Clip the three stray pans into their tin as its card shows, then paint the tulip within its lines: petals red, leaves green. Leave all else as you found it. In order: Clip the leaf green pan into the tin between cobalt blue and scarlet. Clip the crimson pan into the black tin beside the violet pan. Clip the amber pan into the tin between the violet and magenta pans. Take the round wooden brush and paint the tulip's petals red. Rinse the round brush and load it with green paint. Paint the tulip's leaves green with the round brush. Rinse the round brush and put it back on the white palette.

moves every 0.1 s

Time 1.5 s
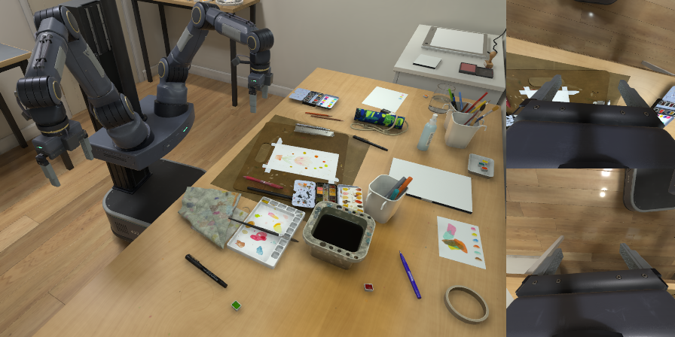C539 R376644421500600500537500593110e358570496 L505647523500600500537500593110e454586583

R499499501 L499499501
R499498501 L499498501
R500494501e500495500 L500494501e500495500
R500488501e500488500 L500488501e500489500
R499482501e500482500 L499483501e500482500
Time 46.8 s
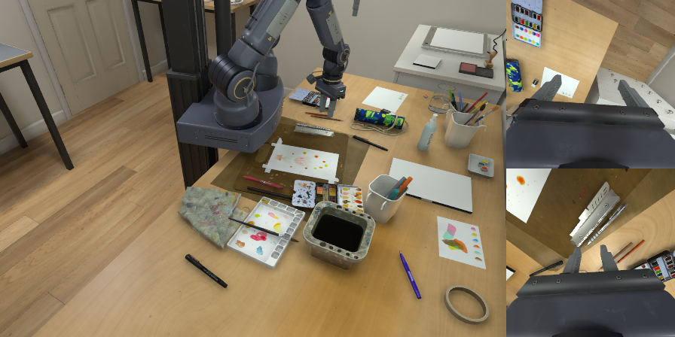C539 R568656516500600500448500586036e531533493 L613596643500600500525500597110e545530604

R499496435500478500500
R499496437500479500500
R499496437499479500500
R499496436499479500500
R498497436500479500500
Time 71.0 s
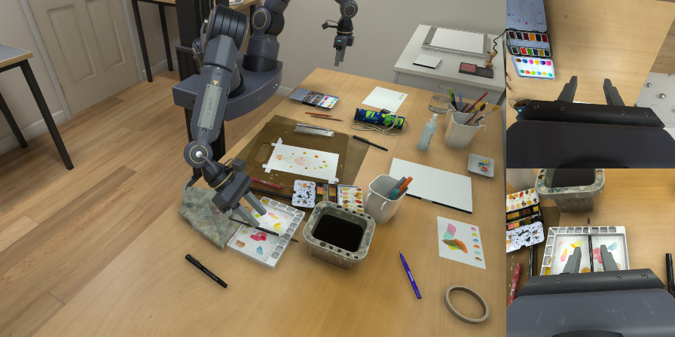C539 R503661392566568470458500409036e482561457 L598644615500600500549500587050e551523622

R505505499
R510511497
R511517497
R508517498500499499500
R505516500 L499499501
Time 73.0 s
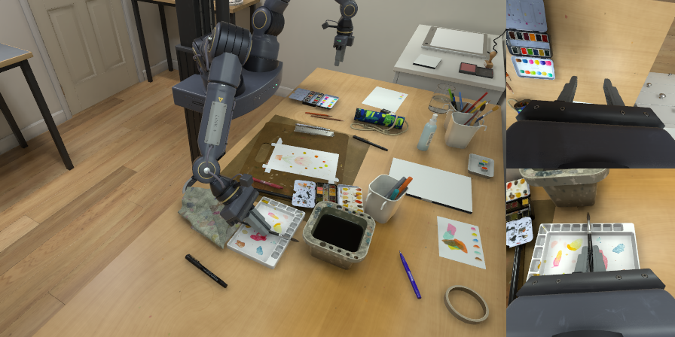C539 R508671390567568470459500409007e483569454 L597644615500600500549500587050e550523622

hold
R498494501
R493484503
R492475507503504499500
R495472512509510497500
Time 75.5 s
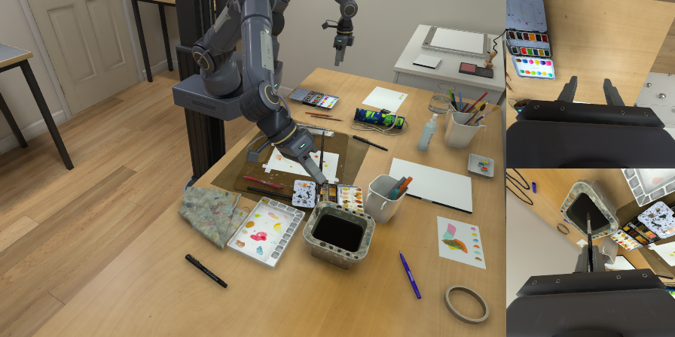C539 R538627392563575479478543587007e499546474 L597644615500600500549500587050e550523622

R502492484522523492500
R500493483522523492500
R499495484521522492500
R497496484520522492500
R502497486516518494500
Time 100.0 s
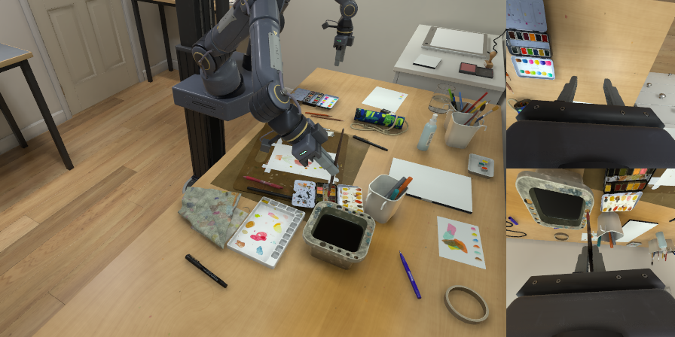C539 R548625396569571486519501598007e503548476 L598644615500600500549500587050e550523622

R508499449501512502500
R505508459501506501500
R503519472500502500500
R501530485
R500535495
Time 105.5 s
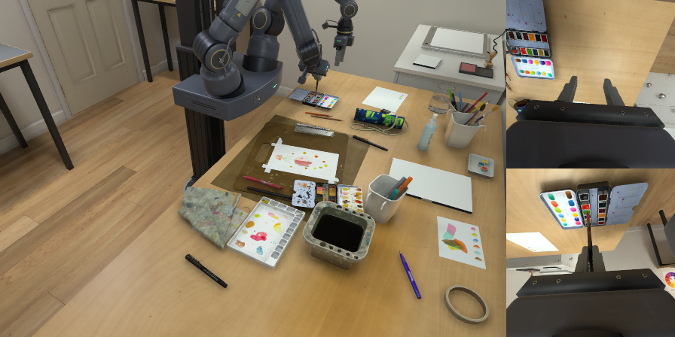C539 R568646578535572559414500550007e513533543 L598644615500600500549500587050e550523622

hold
R499500500
hold
hold
hold
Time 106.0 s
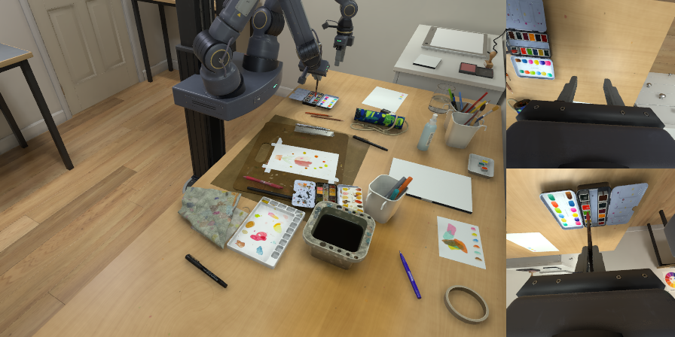C539 R568646578535572559414500550007e513533543 L598644615500600500549500587050e550523622

hold
hold
R499504499
R500509499501501500500
R500509500
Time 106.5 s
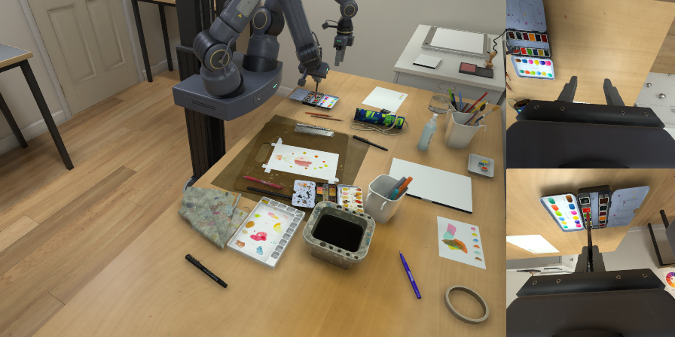C539 R569648578535572560414500551007e515534543 L598644615500600500549500587050e550523622

R499505500
R498502500
hold
R499497500
R499493499
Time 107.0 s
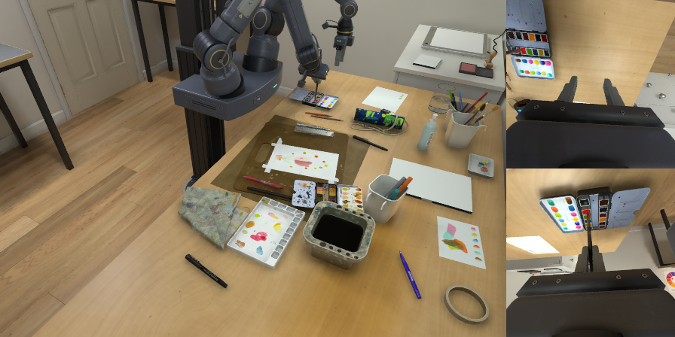C539 R569649578535572560414500551007e516535544 L598644615500600500549500587050e550523622

R498483498499499499500
R495476495499498497500
R492473483499497496500e479482487
R488476468499496495500e480484479
R485487454499495495500e488490472
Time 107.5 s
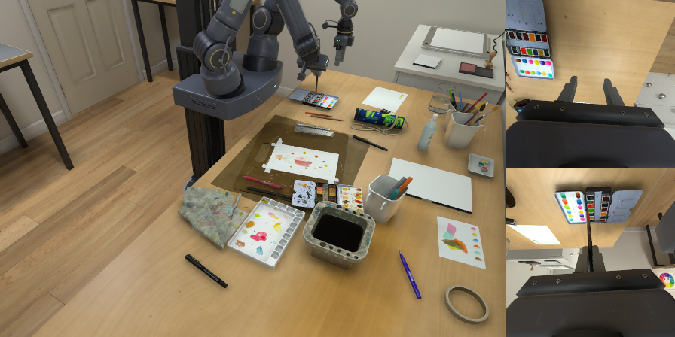C539 R565637569537571560412506547007e507527537 L598644615500600500549500587050e551523622

R484497445499495495500e496496468
R483502440499496495500e500500466
R481504436499496495500e501502465
R480504435498495495500
R481504437498495495500
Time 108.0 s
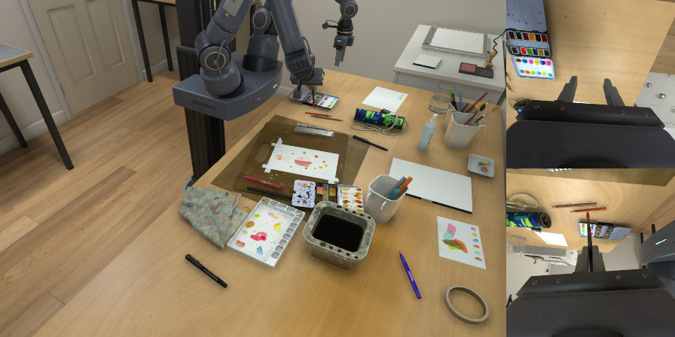C539 R556639537538569562409516539007e505527520 L598644615500600500549500587050e551523622

R482504437499495494500
R482504435499495494500
R482504436498496495500e504513468
R482504437498496495500e505515469
R482505437499495495500e505518467
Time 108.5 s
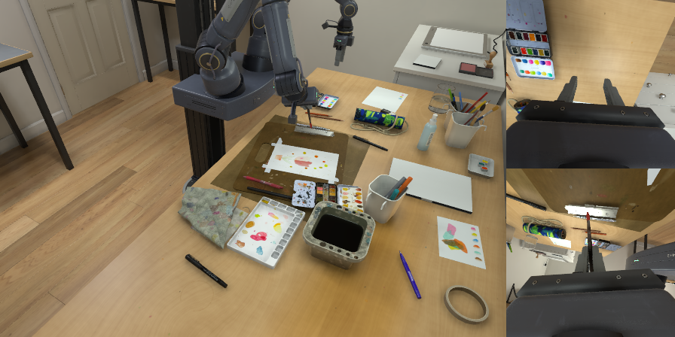C539 R546641503540566563408526531007e506532501 L598644615500600500549500587050e550523622

R481505435499495495500e504521465
R482504439499496495500
R484505445498497495500
R488510458499497496500
R491515469499498497500
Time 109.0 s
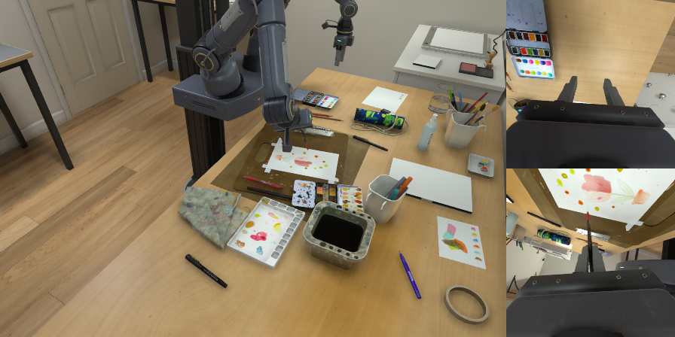C539 R538645475540564565409533524007e507543484 L597644615500600500549500587050e550523622

R495518483
R498517493
R500511499
R500504500
hold
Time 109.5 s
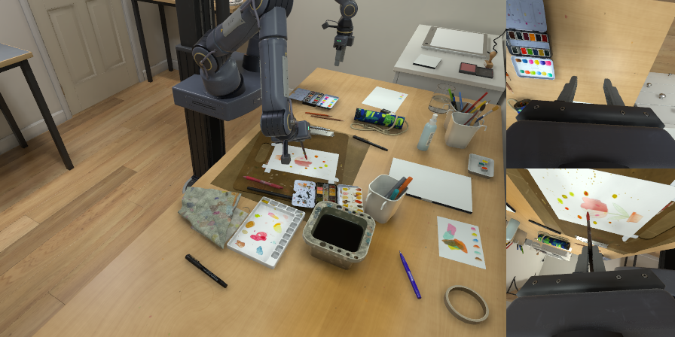C539 R537651471541564565409534524007e509550479 L598644615500600500549500587050e550523622

hold
hold
hold
R500499502
hold
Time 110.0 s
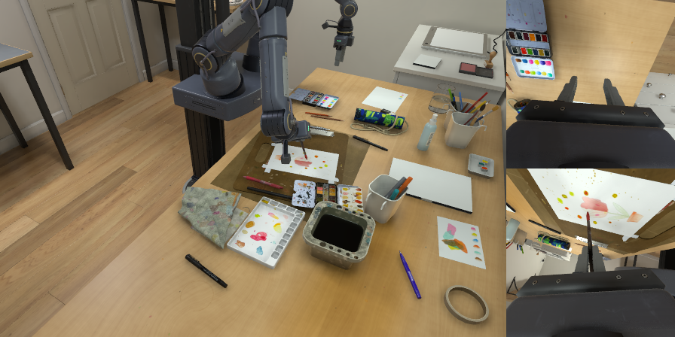C539 R537651472541564565409534524007e509550479 L598644615500600500549500587050e550523622

hold
hold
R499503499500499500500
R499507499
R499507499500499500500
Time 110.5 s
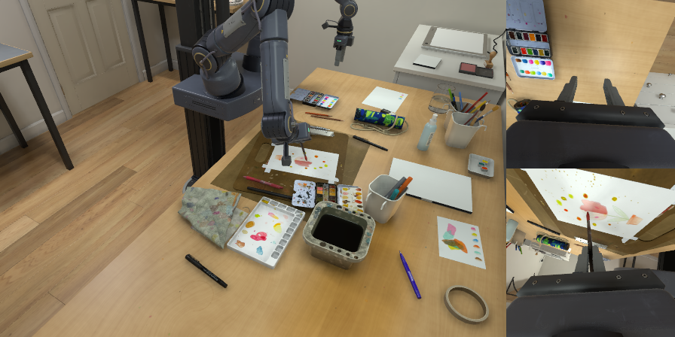C539 R537653472540564565409534523007e510551479 L598644615500600500549500587050e550523622

R499503500
hold
hold
hold
hold
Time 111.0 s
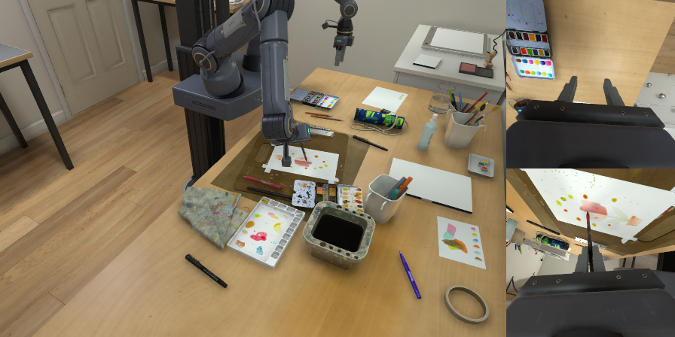C539 R537653471540564566409535522007e510551478 L597644615500600500549500587050e550523622

hold
R500499500
R501497500
R506496501
R510498501
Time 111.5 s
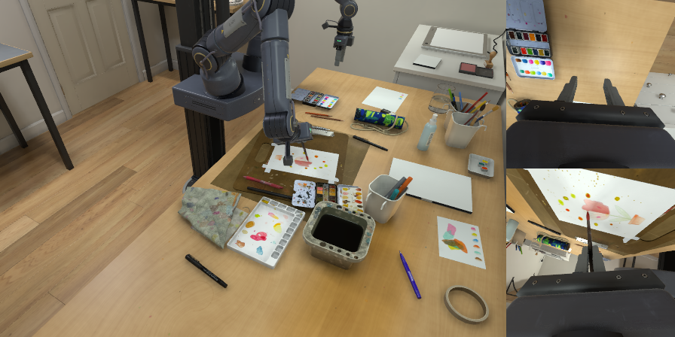C539 R539652471540564565409534522007e510551479 L598644615500600500549500587050e550523622

R508501501
R502503501
R495502502
R489500504
R484500505
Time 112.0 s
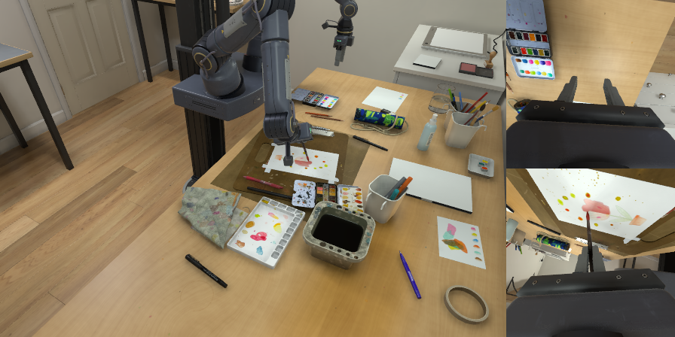C539 R538653472540564565409535522007e510551479 L598644615500600500549500587050e550523622

R481500505
R479500505
R479500505
R482500504
R485500503
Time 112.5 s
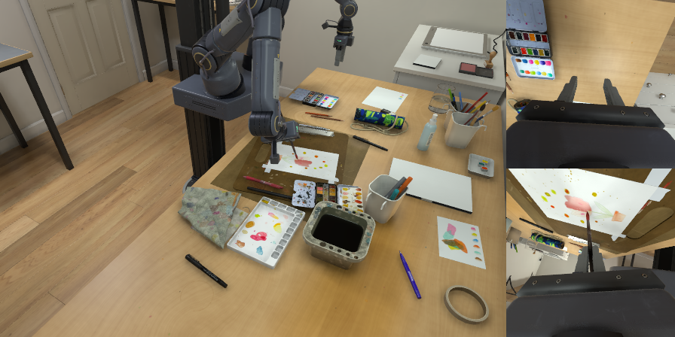C539 R529653475541564565409535523007e506549478 L597644615500600500549500587050e550523622

R491498502
R499496500
R517496498
R532497496e514505507
R532499496e515507506
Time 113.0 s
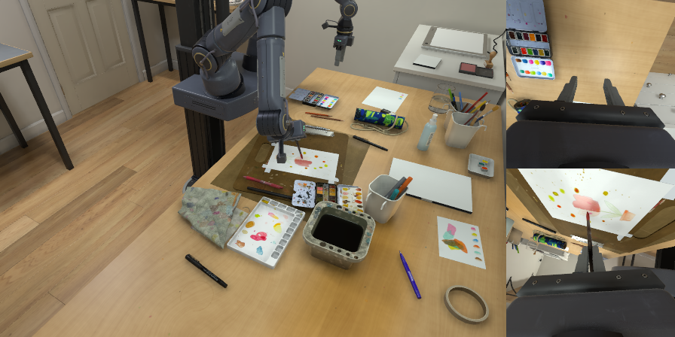C539 R536652473540564565409534522007e508549479 L598644615500600500549500587050e550523622

R523500497
R511502499
R502503500
R494503502
R489501503
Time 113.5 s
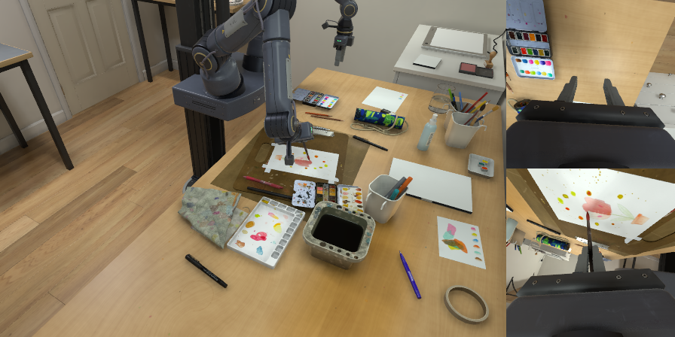C539 R539653473541564565409535522007e511551479 L598644615500600500549500587050e550523622

R485500504
R482500504
R481500505
R481500505
R483500504
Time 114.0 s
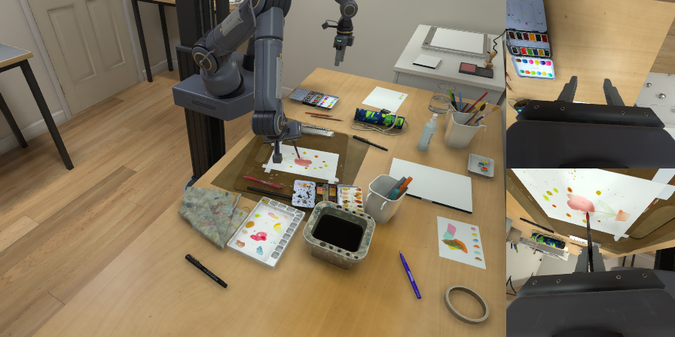C539 R531653475541564565409535523007e508549479 L597644615500600500549500587050e550523622

R486500503
R491498502
R499496500
R515496498
R528497497
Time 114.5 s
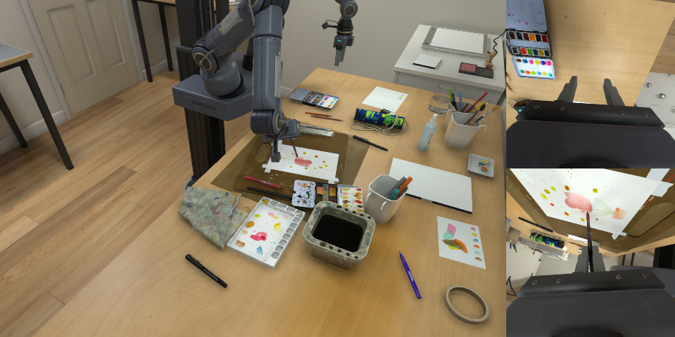C539 R532652475540564565409534522007e507548479 L597644615500600500549500587050e550523622

R529499497
R521500498
R509502499
R501503500
R494503502
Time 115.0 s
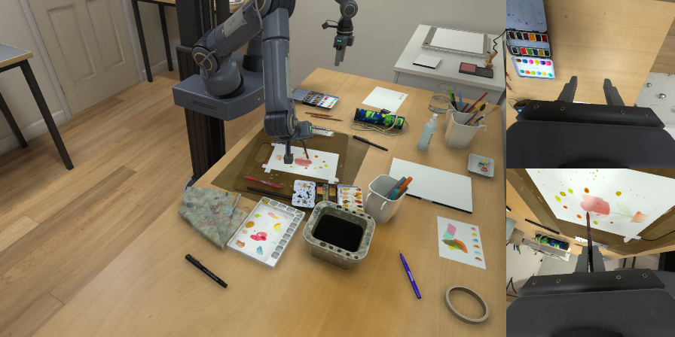C539 R539653474540564565409534522007e510550480 L598644615500600500549500587050e550523622

R488501504
R481501505
R478500505
R479500505
R483500504
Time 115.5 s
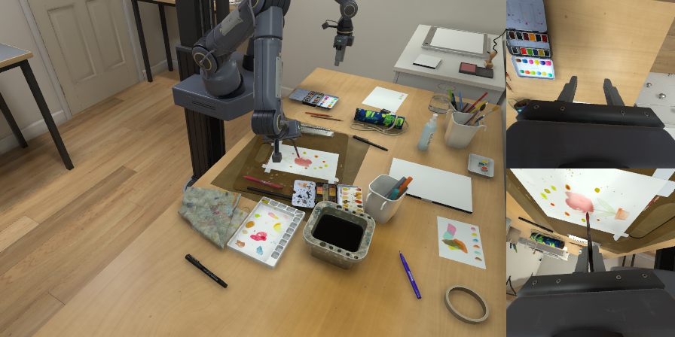C539 R530653476541564565409535523007e507548479 L597644615500600500549500587050e550523622

R490501502
hold
hold
hold
hold
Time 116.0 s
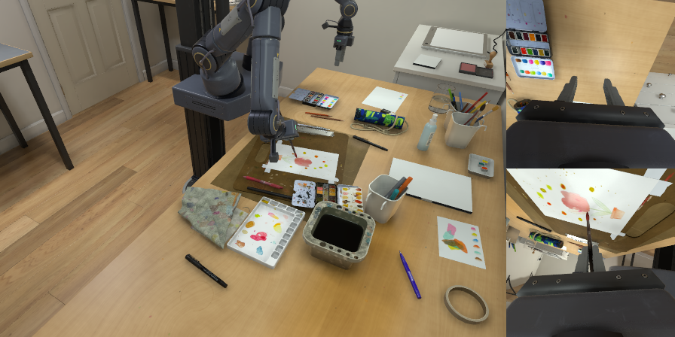C539 R529653477541564565409535522007e506548478 L598644615500600500549500587050e550523622

R499499501
R501497501
R513496500
R525496498e512503507
R526498499
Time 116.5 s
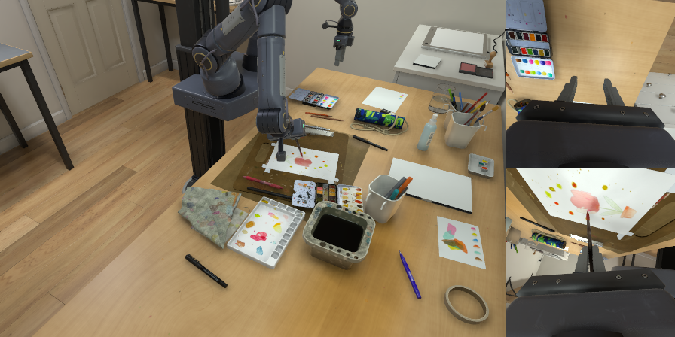C539 R536652476540564565409534522007e509548480 L598644615500600500549500587050e550523622

R518500499
R509503500
R501504500
R494502501
R488501502
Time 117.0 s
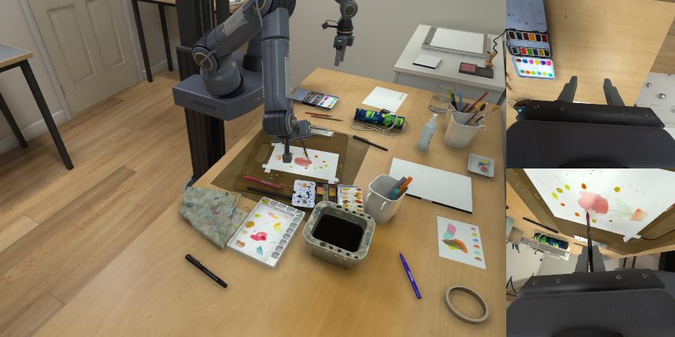C539 R538653476541564565409535522007e511550480 L597644615500600500549500587050e550523622

R483501503
R480500504
R480500504
R484500504
R490498502
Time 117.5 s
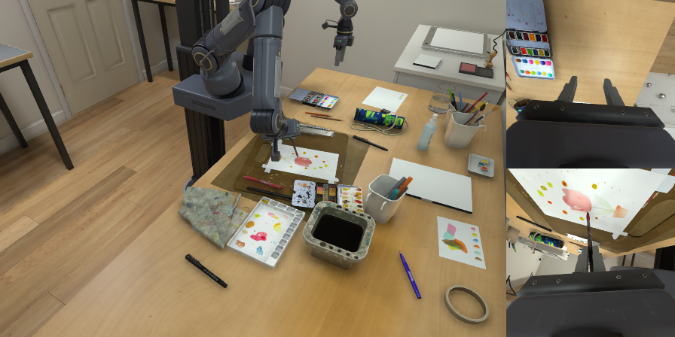C539 R530653478541564565409535523007e508548479 L597644615500600500549500587050e550523622

R498497500
R514496499
R526497499
R526499499
R519500499
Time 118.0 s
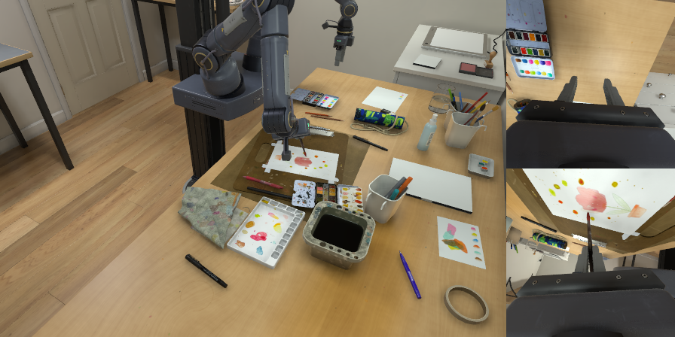C539 R539652477540564565409534522007e510548481 L598644615500600500549500587050e550523622

R509502499
R502503500
R497503500
R494501501
R490501502
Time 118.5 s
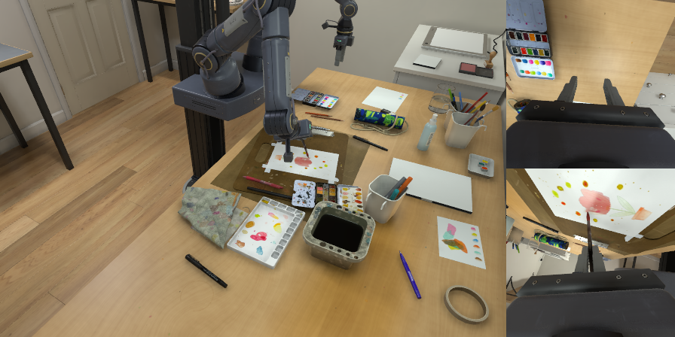C539 R539653477541564565409535522007e511550481 L598644615500600500549500587050e550523622

R488501503
R487501503
R486501503
R486501503
R487500503
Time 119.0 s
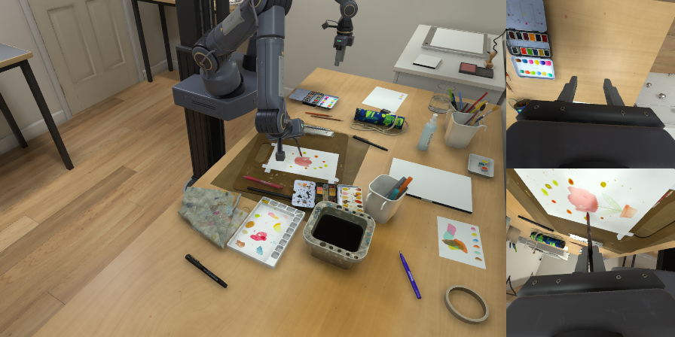C539 R533653478541564565409535522007e508548480 L598644615500600500549500587050e550523622

R489500501
R491500500
R494498500
R499497500
R513496500
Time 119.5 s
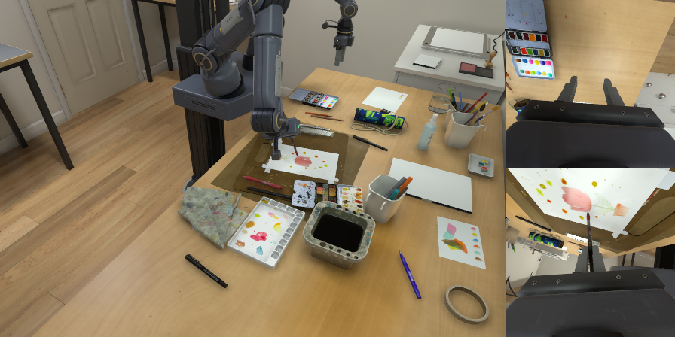C539 R531652478540564565409534522007e507547480 L597644615500600500549500587050e550523622

R525497499
R526499499
R518500499
R509502500
R502504501
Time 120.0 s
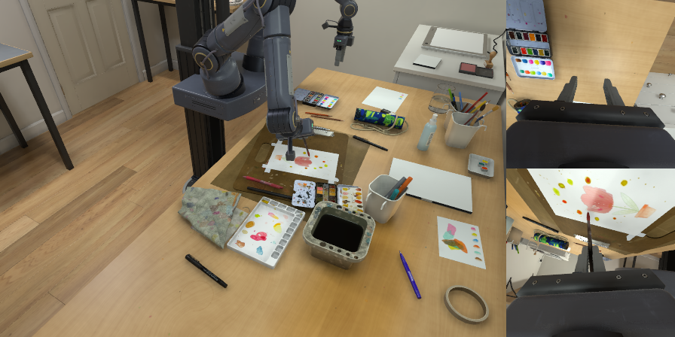C539 R541653478540564565409534522007e511549481 L598644615500600500549500587050e550523622

R496503501
R492501502
R489501503e500499501
R487501503e500499501
R486500503
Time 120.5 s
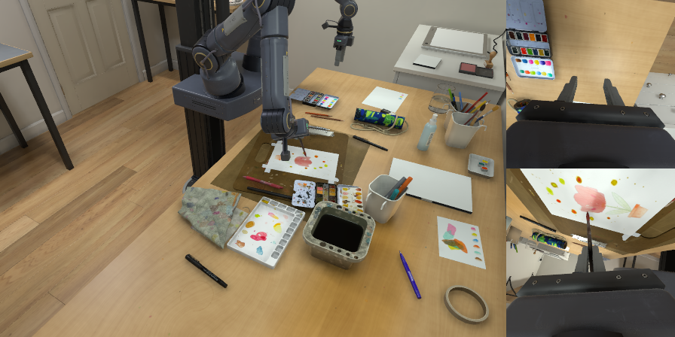C539 R537653479541564565409535522007e510549481 L598644615500600500549500587050e550523622

R486500502
R487500501
R489500500
R494498500
R498496500
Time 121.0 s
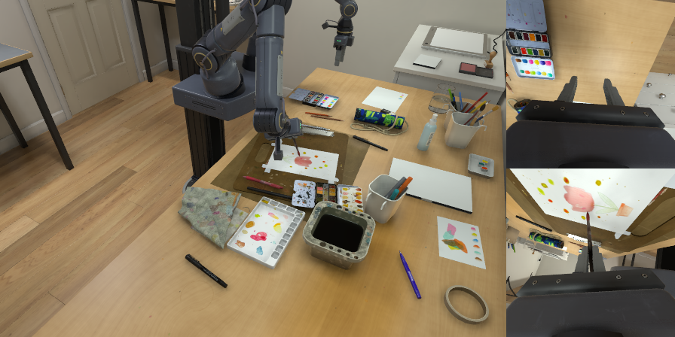C539 R532653479540564565409534522007e508548480 L598644615500600500549500587050e550523622

R500496501
R500497501
hold
R499499500
hold
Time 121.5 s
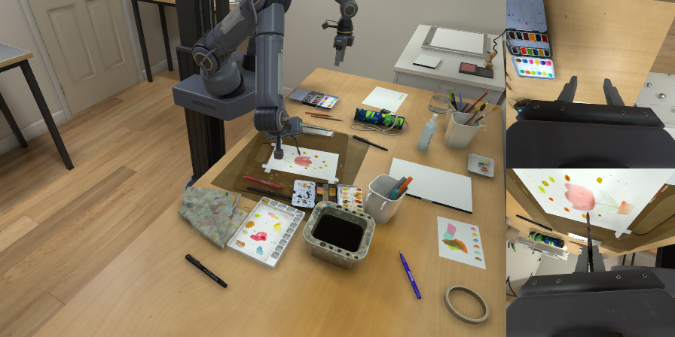C539 R532652479540564565409534522007e508547481 L598644615500600500549500587050e550523622

hold
hold
R499500500
hold
hold
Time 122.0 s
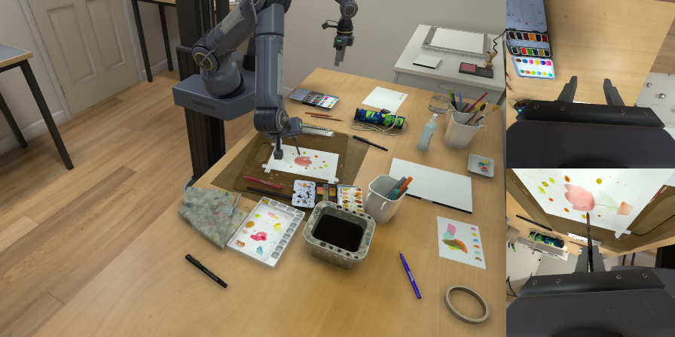C539 R532652479540564565409534522007e508547481 L598644615500600500549500587050e550523622

hold
R500488501501505500500
R501475501502511501500
R503461500503517502500
R505454495505521503500
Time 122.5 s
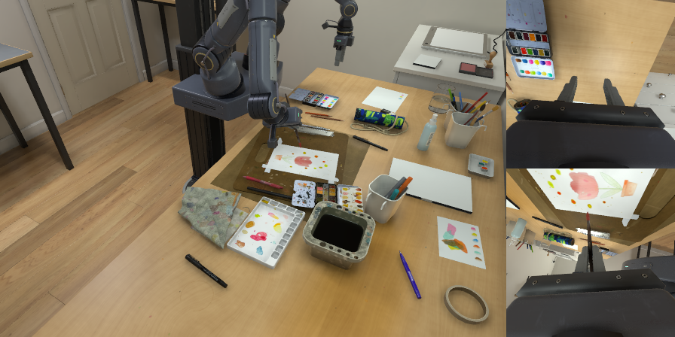C539 R533641478550563559414531540007e503540485 L597644615500600500549500587050e550523622

R506460481506525503500
R508472465506526503500
R510483450506527504500
R512491442506527504500e505508492
R512494437505528503500e509512489
